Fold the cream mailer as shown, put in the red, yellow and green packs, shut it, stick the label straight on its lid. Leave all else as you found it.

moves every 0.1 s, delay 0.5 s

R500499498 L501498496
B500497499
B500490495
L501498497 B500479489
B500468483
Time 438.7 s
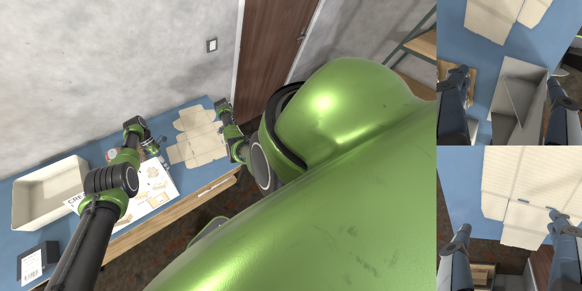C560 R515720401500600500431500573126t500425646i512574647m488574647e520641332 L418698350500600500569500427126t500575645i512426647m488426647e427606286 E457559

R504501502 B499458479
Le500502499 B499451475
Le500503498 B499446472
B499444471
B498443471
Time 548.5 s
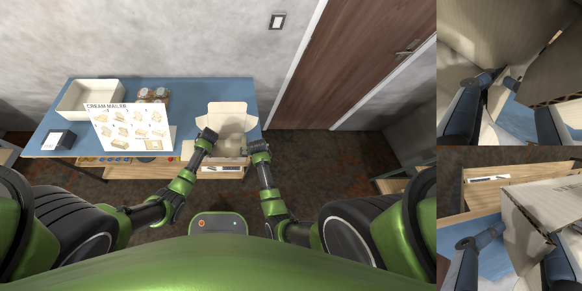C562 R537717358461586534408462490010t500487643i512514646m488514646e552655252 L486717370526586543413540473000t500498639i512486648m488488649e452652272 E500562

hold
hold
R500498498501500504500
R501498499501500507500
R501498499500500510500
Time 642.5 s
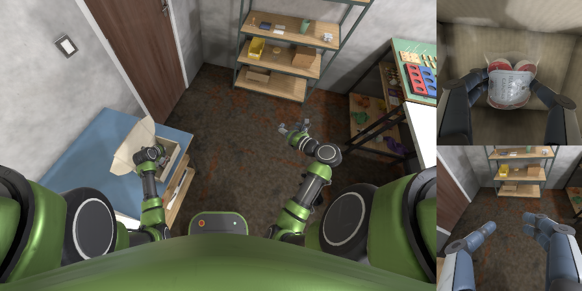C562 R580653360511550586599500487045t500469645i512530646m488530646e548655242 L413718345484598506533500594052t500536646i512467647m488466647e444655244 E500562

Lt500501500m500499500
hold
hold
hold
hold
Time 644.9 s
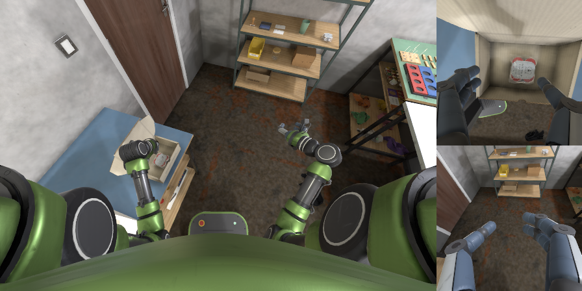C562 R580653360511550586599500487045t500469645i512530646m488530646e548655242 L410688334473596501535508593097t500557645i512443646m488444647e446655239 E500562

L446468460501485498500
L440472465502482498500
L435478471502478497500
L430483477502475497500
L427490482501472496500
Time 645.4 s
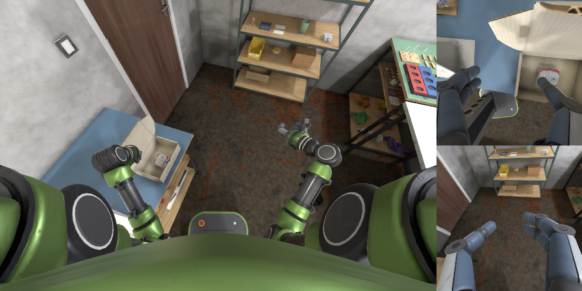C562 R580653360511550586599500487045t500469645i512530646m488530646e548655242 L397671314467594493529517594096t500557645i512444646m488444647e450654235 E500562

L425496485501471497500
L425502485502470497500
L427507483502471497500
L428512481503471498500
L430516478503472498500
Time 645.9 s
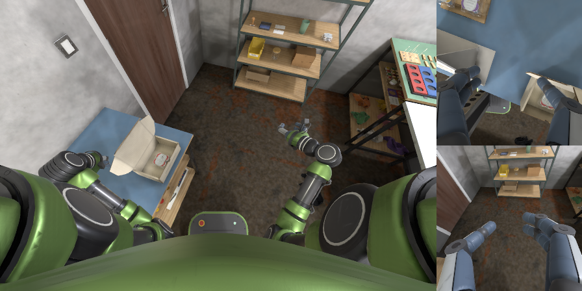C562 R580653360511550586599500487045t500469645i512530646m488530646e548655242 L373662302474596488503514599096t500557645i512444646m488444647e445655247 E500562

L431520476504473499500
L433523474505473499500
L434525473505474500500
L435526472505474500500
L436527471505475501500
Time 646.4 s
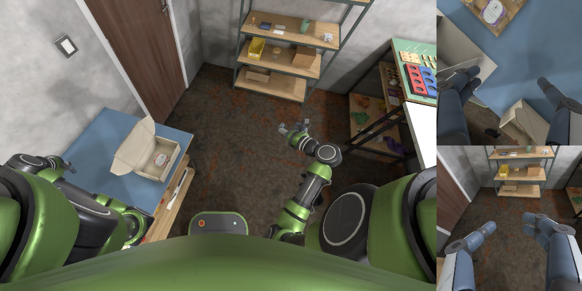C562 R580653360511550586599500487045t500469645i512530646m488530646e548655242 L347663296485597482468512594096t500557645i512444646m488444647e426653257 E500562

L437528470506475501500
L438530470506475502500
L439530469506475502500
L443530470506477502500
L447527471506478502500
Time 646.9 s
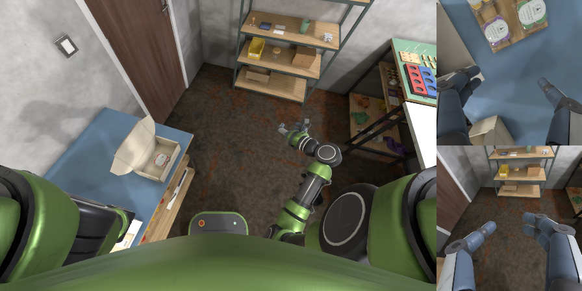C562 R580653360511550586599500487045t500469645i512530646m488530646e549655242 L318673285495599484433508574096t500557645i512444646m488444647e411649259 E500562

L457522477505483502500
L469516483504487502500
L482509490
hold
hold
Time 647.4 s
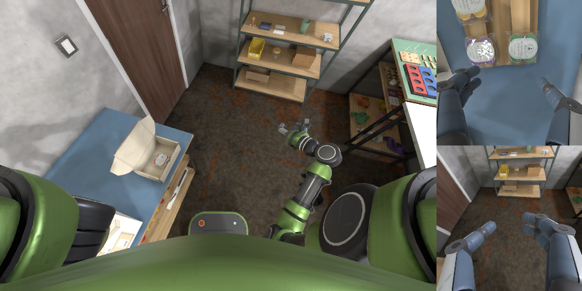C562 R580653360511550586599500487045t500469645i512530646m488530646e549655242 L293685274499600491412503548096t500557645i512444646m488444647e396642257 E500562

hold
hold
L501504499
L501510499
L501520499500502500500
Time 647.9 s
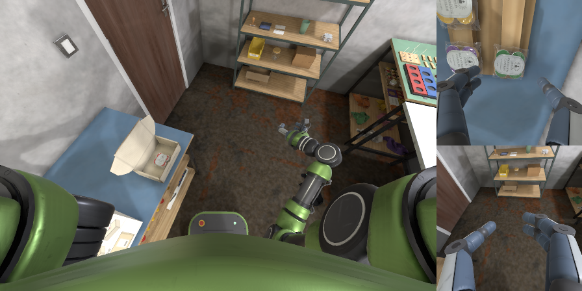C562 R581653360511550586599500487045t500469645i512530646m488530646e549655242 L283691268499600495406500535096t500557645i512444646m488444647e386636255 E500562

L501528499500503500500
L501533499500503500500
L501534498500502500500
L501531498
L501528498
L501523499
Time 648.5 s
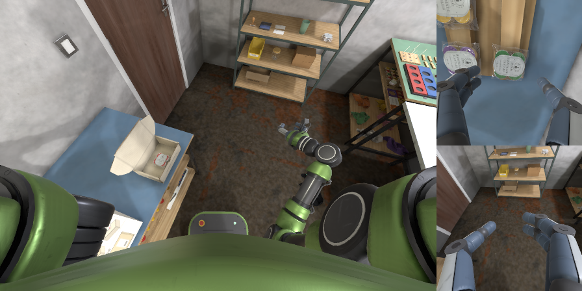C562 R581653360511550586599500487045t500469645i512530646m488530646e549655242 L283694268498600495406500535096t500557645i512444646m488444647e386636255 E500562

L501517499
L501510499
hold
hold
hold
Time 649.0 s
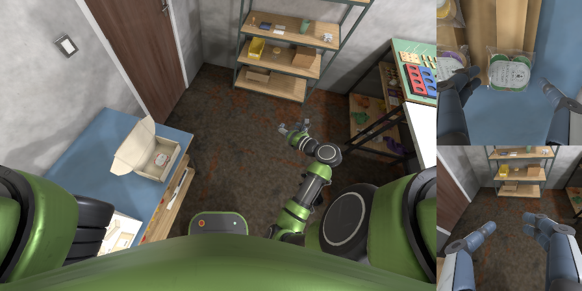C562 R581653360511550586599500487045t500469645i512530646m488530646e549655242 L283707268498600495407500538096t500557645i512444646m488444647e384634255 E500562

hold
hold
hold
hold
hold
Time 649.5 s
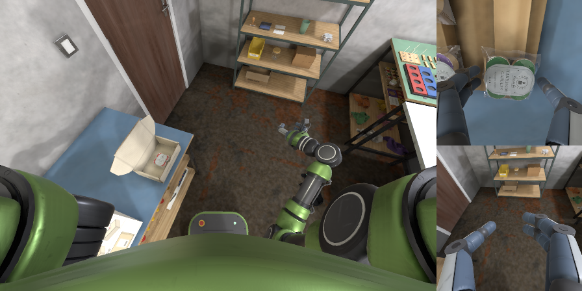C562 R581653360511550586599500487045t500469645i512530646m488530646e549655242 L283712268498600495407500537096t500557645i512444646m488444647e383633255 E500562

Lt500492500i500509500m500508500
Lt500488500i500513500m500511500
Lt500488500i500513500m500511500
Lt500488500i500513500m500511500
Lt500501500i500513500m500512500
Lt500502500i500512500m500512500
Lt500499500i500501500m500501500
Lt500491500i500501500m500500499
Lt500487500i500502500m500502500
Lm500504500
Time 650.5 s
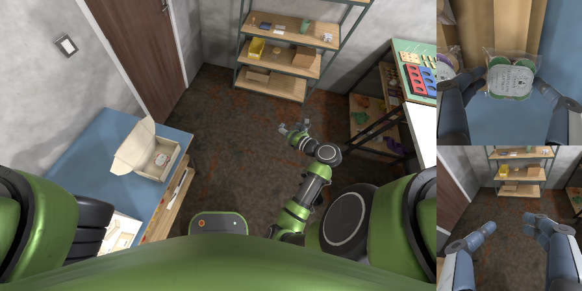C562 R581653360511550586599500487045t500469645i512530646m488530646e549655242 L283712268498600495407500538077t500548645i512455646m488453647e383633255 E500562

Li500505500
Lt500492500i500506500m500505500
Lm500506500
Li500507499
Lt500493499m500506499
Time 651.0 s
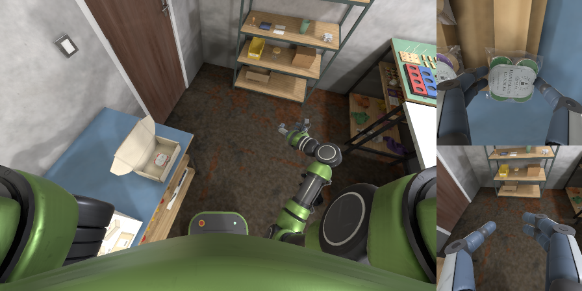C562 R581653360511550586599500487045t500469645i512530646m488530646e549655242 L283712268498600495407500538074t500548645i512458647m488456647e383633255 E500562

Li500507499
Lt500493499m500506499
Lt500493500i500507500m500506500
Lt500493500i500507500
Lt500493500
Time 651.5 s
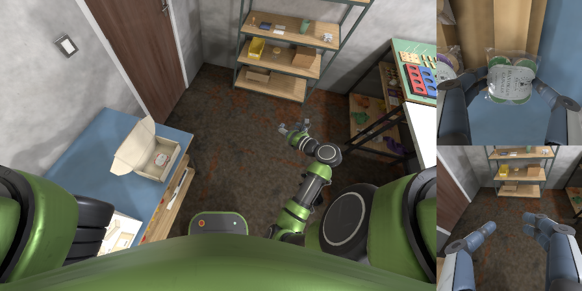C562 R581653360511550586599500487045t500469645i512530646m488530646e549655242 L283712268498600495407500538068t500544646i512459647m488458647e383633255 E500562

Lt500493499i500507499m500506499
hold
Lt500493499i500507499m500506499
hold
Lm500505500
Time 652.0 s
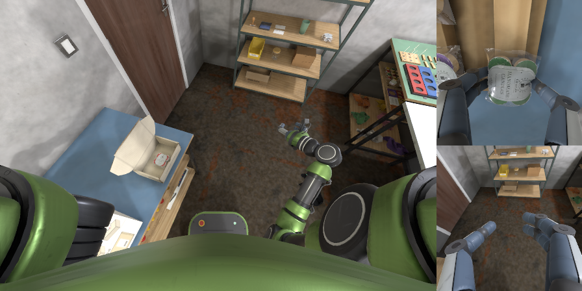C562 R581653360511550586599500487045t500469645i512530646m488530646e549655242 L283712268498600495407500538062t500541645i512462646m488461646e383633255 E500562

R501499499 L501498499t500494500i500506500m500505500
R501495499e500495500 L501494499t500494500m500505500e500496500
R501488499e500488500 L501487499t500493500i500506500e500488500
R501479499e500480500 L501477499i500506499m500505499e500480500
R501471499e501475501 L501469499t500493499i500506499m500506499e501476500
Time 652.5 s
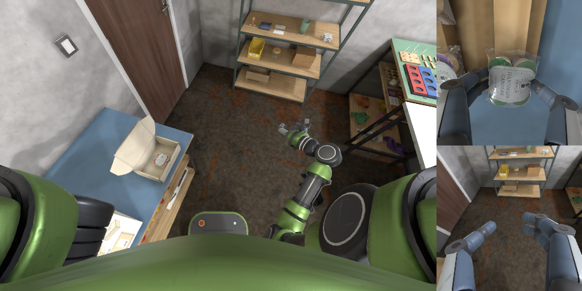C562 R581653360511550586599500487045t500469645i512530646m488530646e549655242 L283712268498600495407500538056t500538645i512465646m488464646e383633255 E500562

R502467499e501473502 L501465499t500494499i500506499e502474500
R502468499e501472501 L501467499t500495499e501473500
R501471499e500472500 L501470500t500497500i500504500m500503500e500472500
R501472499e500472500 L502471500e500472500
R501472499e500472500 L501471500t500498500m500502500e500472500
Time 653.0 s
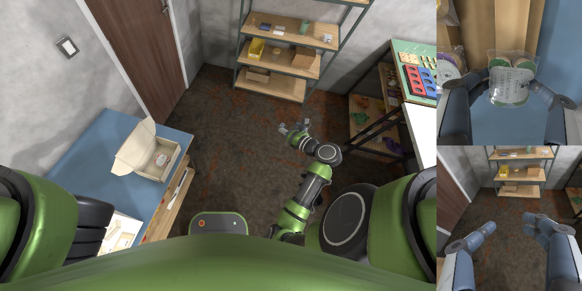C562 R581653360511550586599500487045t500469645i512530646m488530646e549655242 L283711268498600495407500538052t500535645i512467647m488466646e384634255 E500562

R501472499e500472500 L501471499t500498500i500503500e500472500
R501472499e500472499 L501472499m500502500e499472500
R501474498e499472499 L501473499t500498500e499471500
R501479498e498472497 L501478499i500503499m500502500e497470500
Re498480497 L501486499e497478500
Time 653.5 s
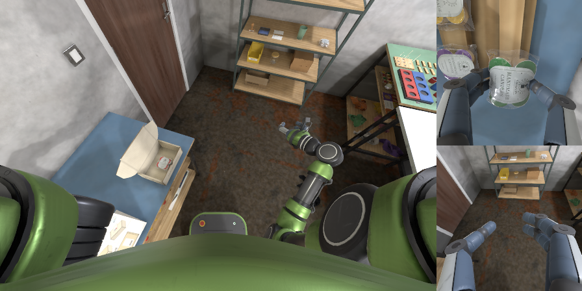C562 R581652360511550586599500487045t500469645i512530646m488530646e549655242 L283710268498600495407500537050t500535645i512468647m488467646e384634255 E500562

R501494499 Lt500495499i500504499m500503499
Lt500494499i500505499m500505499
Lt500493499i500506499
hold
Lt500495499i500505499
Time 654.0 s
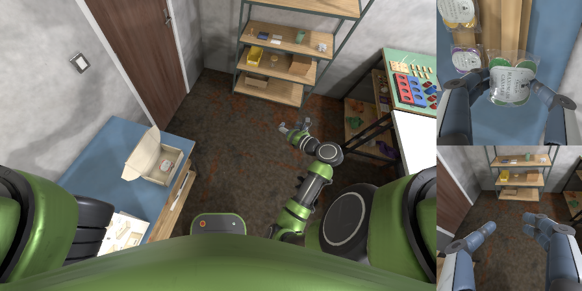C562 R581652360511550586599500487045t500469645i512530646m488530646e549655242 L283710268498600495407500537053t500537646i512467647m488466647e384634255 E500562

Lt500497500i500504500m500503500
Li500503500m500502500
L503497500500501500500t500498500
L508495502499503500500m500502500
L518490507499507500500t500498499i500503499
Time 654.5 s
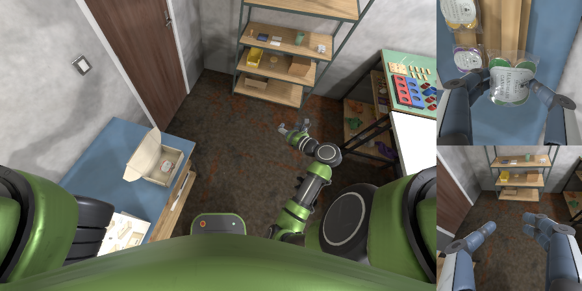C562 R581653360511550586599500487045t500469645i512530646m488530646e549655242 L283712268498600495407500537050t500535645i512468647m488467646e383634255 E500562

R502500499 L532484513498512500500
L546478519497516500500t500496499
L556473524495520500500t500493499i500506499m500505499
L562471526495522500500t500491499i500507499m500506499
L565470526495523500500
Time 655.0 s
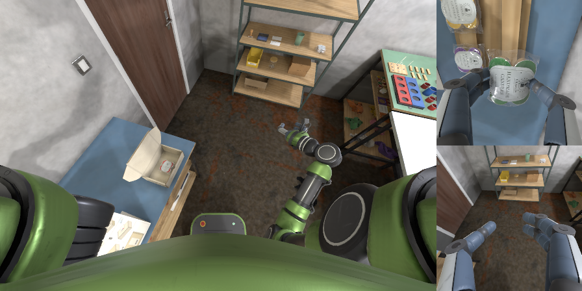C562 R581653360511550586599500487045t500469645i512530646m488530646e549655242 L284711268498600495408500538052t500536646i512467647m488466647e384634255 E500562

L566471525495524500500t500494499i500505499
L566471525495524500500t500496500m500503500
L567472525495524500500t500498500i500503500
L568473524495524500500m500502500
L569475523495525500500t500498500
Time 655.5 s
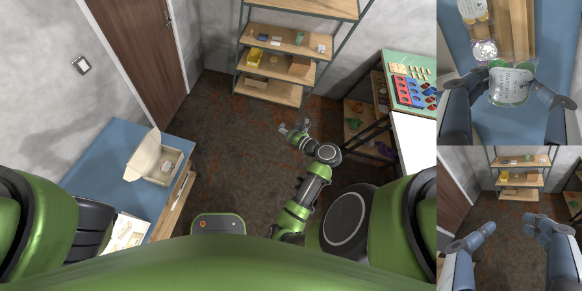C562 R581653360511550586599500487045t500469645i512530646m488530646e549655242 L300703276496599490418502557051t500535645i512468647m488467647e402645256 E500562

L570477522495526500500t500498500i500503499m500502499
L571480520495526500500
L573483518494527499500m500502500
L574487517494527499500m500502500
L574492515493527498500t500496499m500503499
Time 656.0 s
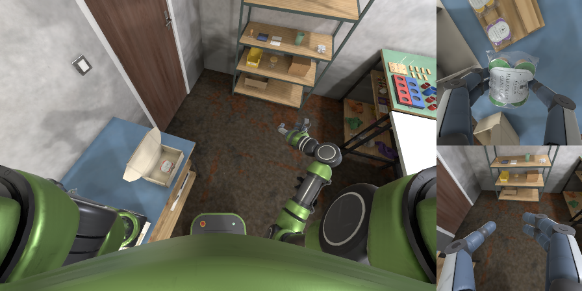C562 R580653360511550586599500487045t500469645i512530646m488530646e549655242 L326692286491598485441507581050t500535645i512468647m488467647e423653255 E500562

L574497515493527498500t500495499i500505499m500504499
L574502515492527498500t500494499
L573507517492527497500
L571514520491525497500
L568520524492522498500t500496500
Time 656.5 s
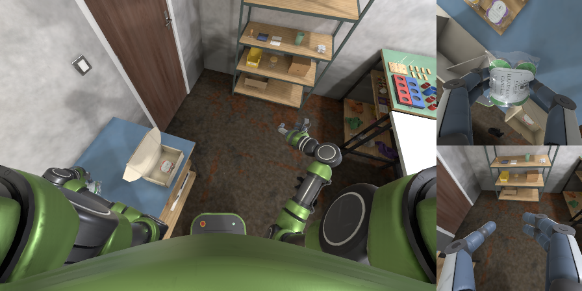C562 R580653360511550586599500487045t500469645i512530646m488530646e548655242 L354684295484597482474514596053t500537646i512467647m488466647e441655250 E500562

L563527529493519499500i500504500
L558533533495516499500t500497500m500503500
L553539537499513499500i500503500m500502500
L547544539505510498500
L540549541511506496500
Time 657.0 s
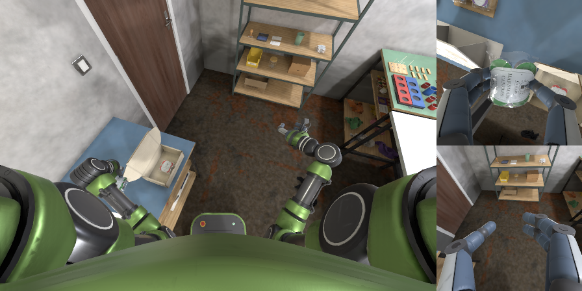C562 R580653360511550586599500487045t500469645i512530646m488530646e548655242 L381684301479595478507523597051t500536645i512468647m488467647e452654239 E500562

L532551541515503492500
L522550541517499487500
L513545537517497484500
L506535529514496484500
L501524520510497488500
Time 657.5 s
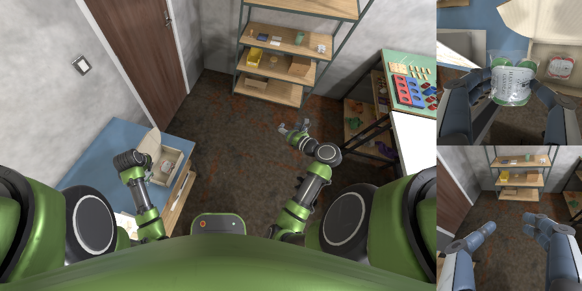C562 R580653360511550586599500487045t500469645i512530646m488530646e548655242 L407698315474594478532530590052t500536646i512467647m488466647e449654233 E500562

L500512511
L500505504503499497500
hold
hold
hold
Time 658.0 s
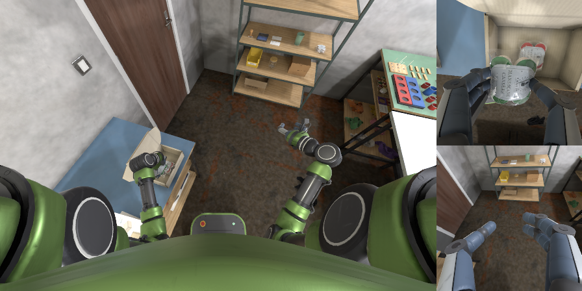C562 R580653360511550586599500487045t500469645i512530646m488530646e548655242 L416715330486599495535509593052t500536646i512467647m488466647e448654236 E500562

hold
hold
L499499500
L499500500
hold
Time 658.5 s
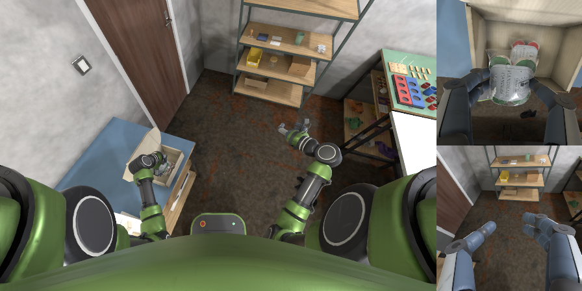C562 R580653360511550586599500487045t500469645i512530646m488530646e548655242 L416720334495600502533500594052t500536646i512467647m488466647e447654237 E500562

hold
hold
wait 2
L499501503
L497504508
L495509517
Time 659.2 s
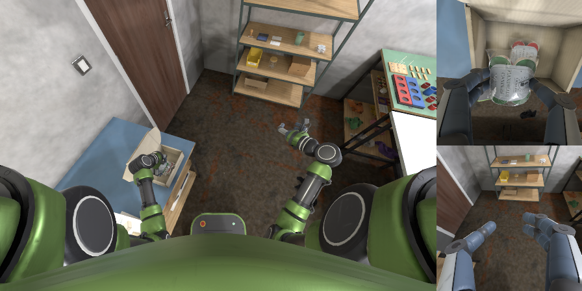C562 R580653360511550586599500487045t500469645i512530646m488530646e548655242 L416720334495600502533500594052t500536646i512467647m488466647e447654238 E500562

L493515524
L492521526
L493527522
L496534514
L498537506
L500535501
L500529499
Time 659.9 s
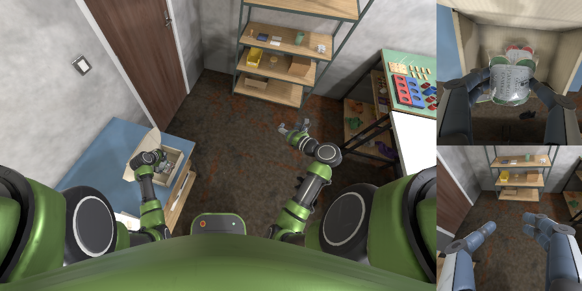C562 R580653360511550586599500487045t500469645i512530646m488530646e548655242 L415723339495600502533500594052t500536646i512467647m488466647e445655242 E500562

L500521499
L500515499
L500509499
hold
hold
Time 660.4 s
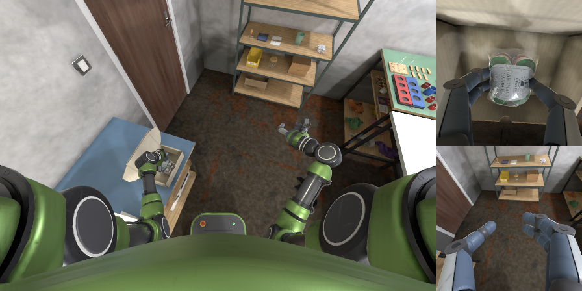C562 R580653360511550586599500487045t500469645i512530646m488530646e548655241 L413737344495600501533500594052t500536646i512467647m488466647e442655251 E500562

hold
hold
hold
L500500499t500499500i500501500m500499500
Lt500509501i500490501m500490501
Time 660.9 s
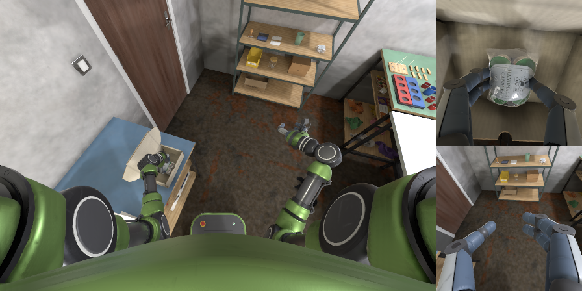C562 R580653360511550586599500487045t500469645i512530646m488530646e548655241 L413743345495600502533500594052t500536646i512467647m488466647e441655253 E500562

Lt500518500i500480500m500481500
Lt500517499i500480499m500481499
Lt500514498i500485498m500486498
Lt500506499i500493499m500493499
Lt500502500m500498500
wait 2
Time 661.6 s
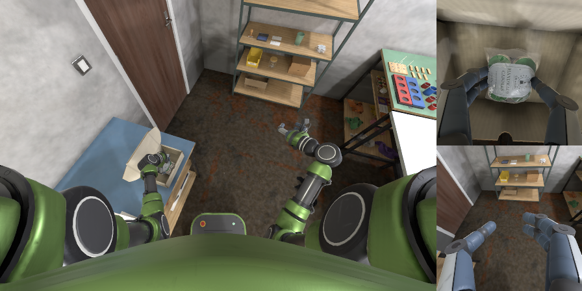C562 R580653360511550586599500487045t500469645i512530646m488530646e548655242 L413743345495600502533500594072t500546647i512458648m488457648e441655253 E500562

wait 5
L500495499
L500488499
L500477499
L501466499
L500458497499500501500
L499455494499500502500
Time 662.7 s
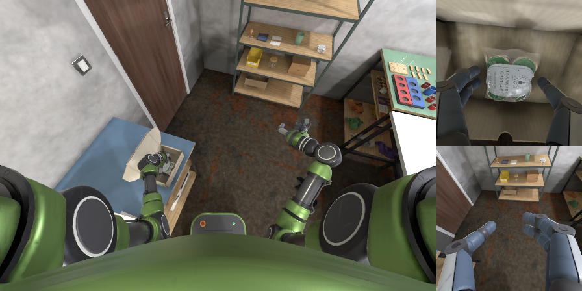C562 R580653360511550586599500487045t500469645i512530646m488530646e548655242 L413743345495600502533500594097t500558645i512444647m488444647e441655253 E500562

L497457485497500508500
L495459473494501515500
L491459461491501522500
L486457453488500525500
L479455450486498524500
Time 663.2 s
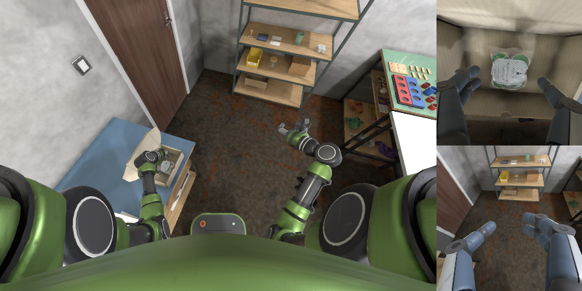C562 R580653360511550586599500487045t500469645i512530646m488530646e548655242 L413732344494600502533500594097t500558645i512444647m488444647e442655250 E500562

L473454450485496521500
L466456452484493516500
L461459453484491512500
L456462454485489509500
L453464454487488507500
